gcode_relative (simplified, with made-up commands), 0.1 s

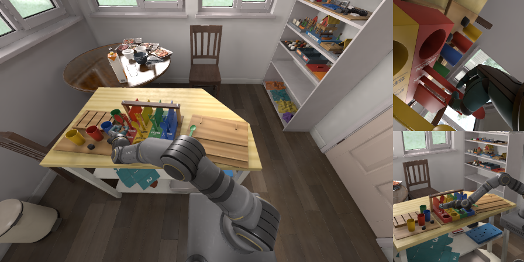R 463 520 123, 98 -11 -18, 11 99 -3, 3, tips 15 27 91, 15 49 92, 5 37 54. Base. Head 0 52. Camera 15 160 643, 62 0 -78, 0 -100 0

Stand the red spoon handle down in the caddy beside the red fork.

G91 G1 X-0.1 Y0.0 Z-5.1 A0.0 B0.0 C0.0 S0.0
